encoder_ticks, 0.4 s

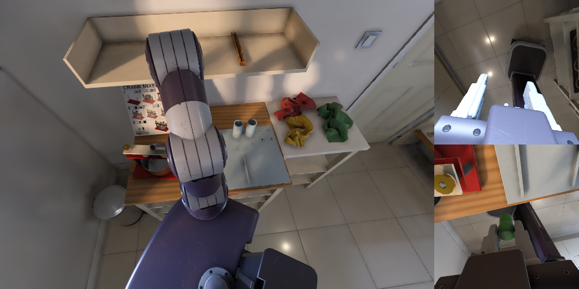R joints 51 3 40 121 -1 27 11, 188 -351 242, -12 14 -98, -88 -47 4, 26. L joints 17 -16 41 128 0 27 -17, 260 249 293, 0 0 -100, 0 -100 0, 60. Torso joints 838. Base. Head -67 58. Camera -32 -64 899, 21 -49 -85, -92 -40 0
2631,2079,2506,3427,2041,2350,2175,26,2241,1869,2517,3503,2048,2352,1855,60,838,0,0,2048,1291,2708

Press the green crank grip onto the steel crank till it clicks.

2529,2129,2465,3349,2047,2419,2174,0,2241,1869,2517,3503,2049,2352,1854,60,838,0,0,2048,1293,2708
